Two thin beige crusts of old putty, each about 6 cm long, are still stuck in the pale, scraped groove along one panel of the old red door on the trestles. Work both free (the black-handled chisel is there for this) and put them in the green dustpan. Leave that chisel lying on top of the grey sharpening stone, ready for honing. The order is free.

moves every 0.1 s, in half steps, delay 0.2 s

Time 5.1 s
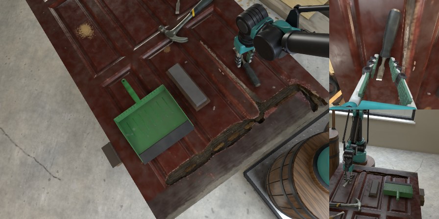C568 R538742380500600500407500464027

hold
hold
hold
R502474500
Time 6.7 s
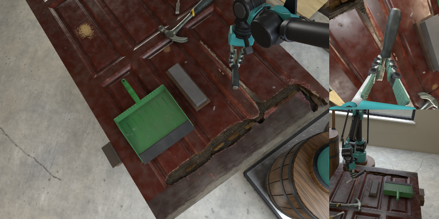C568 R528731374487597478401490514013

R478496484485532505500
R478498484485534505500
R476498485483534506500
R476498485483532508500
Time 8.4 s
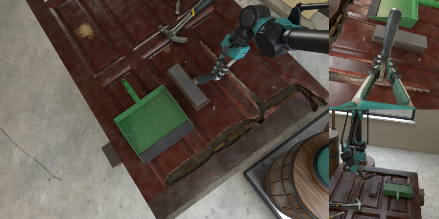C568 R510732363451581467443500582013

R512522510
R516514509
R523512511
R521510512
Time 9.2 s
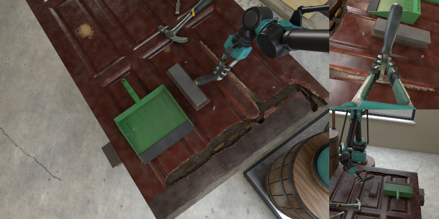C568 R513737365450579465443500582012

hold
hold
R504504501
R502502500
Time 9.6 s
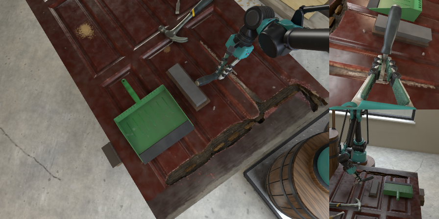C568 R514738367451580466443499582012

R506496501
R514492507
R521492512
R526496517
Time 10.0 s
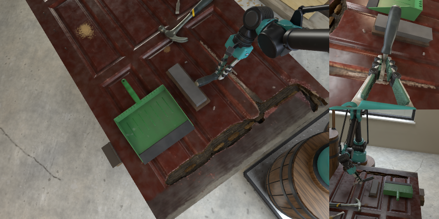C568 R514738367451581466443500582012

R534500523
R541504528
R533500517
R525496513
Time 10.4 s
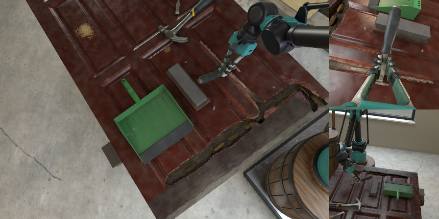C568 R519737370451581467443500582012

R509480496495500505500
R495466470492500510500
R488472437492500512500
R487486415492500512500
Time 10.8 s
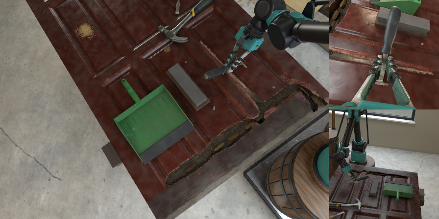C568 R523736372450580466443500582012

R488494412492500512500
R492500426494500510500
R501512459
R510522490
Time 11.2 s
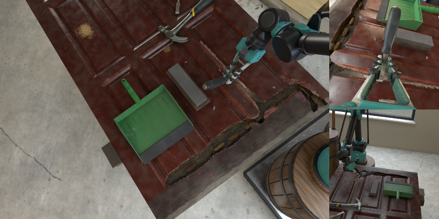C568 R521732356444573462444500583012

R514520507
R514512509
R514506507
R516506507
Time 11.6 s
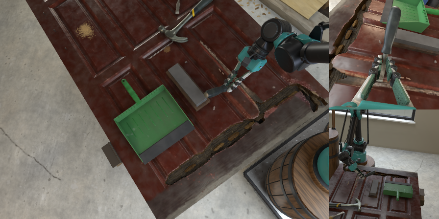C568 R522736352442571461444500583012

R516508509
R517510511
R519510512
R522512514
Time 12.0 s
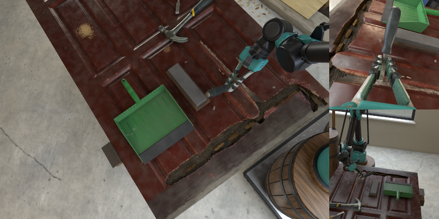C568 R522737352441570460443499582012

hold
hold
hold
R506504501502500498500
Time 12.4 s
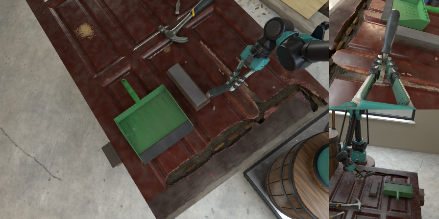C568 R524738353442571460443500582012

R502502500503500495500
R507498503
R514492507
R522492514
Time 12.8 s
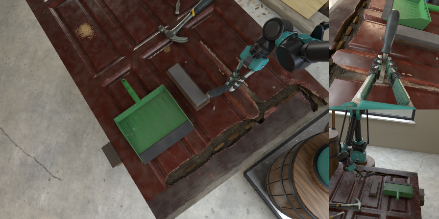C568 R524738353443572461443500582012

R524492515
R517478511
R500456498
R479442490504492499500
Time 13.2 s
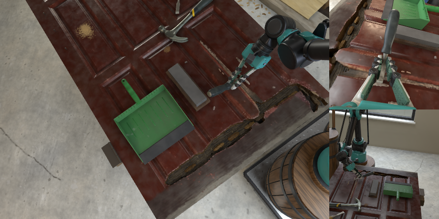C568 R526737355443573461443500582012

R470442492506484501500
R465462500510478500500
R464484504512472499500
R464494506514468499500
